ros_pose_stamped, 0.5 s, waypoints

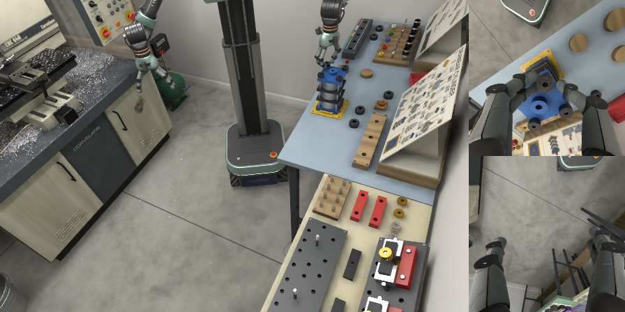R 438 -361 1097, 12 2 -99, 0 100 2, 126, tips 0 -75 146, 12 74 147, -12 74 147. L 352 382 1049, 0 0 -100, -43 90 0, 29, tips 0 24 146, 12 -22 147, -12 -22 147. Base. Camera 1573 85 1866, -67 -11 -74, 1 99 -15
right_pose: {position: {x: 0.4377, y: -0.3611, z: 1.0973}, orientation: {x: -0.001, y: 0.998, z: 0.011, w: 0.058}}
right_gripper: {position: 0.1261}
right_thumb: {thumb_x: 0.0000, thumb_y: -0.0749, thumb_z: 0.1456}
right_index: {index_x: 0.0115, index_y: 0.0736, index_z: 0.1467}
right_middle: {middle_x: -0.0115, middle_y: 0.0736, middle_z: 0.1467}
left_pose: {position: {x: 0.3519, y: 0.3819, z: 1.0489}, orientation: {x: -0.222, y: 0.975, z: 0.001, w: 0.000}}
left_gripper: {position: 0.0286}
left_thumb: {thumb_x: 0.0000, thumb_y: 0.0235, thumb_z: 0.1459}
left_index: {index_x: 0.0115, index_y: -0.0221, index_z: 0.1467}
left_middle: {middle_x: -0.0115, middle_y: -0.0223, middle_z: 0.1470}
base: {forward: 0.0000, left: 0.0000, turn_left: 0.000}

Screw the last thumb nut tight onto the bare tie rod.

right_pose: {position: {x: 0.4378, y: -0.3610, z: 1.0973}, orientation: {x: -0.001, y: 0.998, z: 0.011, w: 0.058}}
left_pose: {position: {x: 0.3512, y: 0.3800, z: 1.0491}, orientation: {x: -0.707, y: 0.707, z: 0.001, w: -0.001}}
left_gripper: {position: 0.0285}
left_thumb: {thumb_x: 0.0000, thumb_y: 0.0230, thumb_z: 0.1454}
left_index: {index_x: 0.0115, index_y: -0.0220, index_z: 0.1467}
left_middle: {middle_x: -0.0115, middle_y: -0.0229, middle_z: 0.1470}
base: {forward: -0.0002, left: -0.0001, turn_left: 0.000}
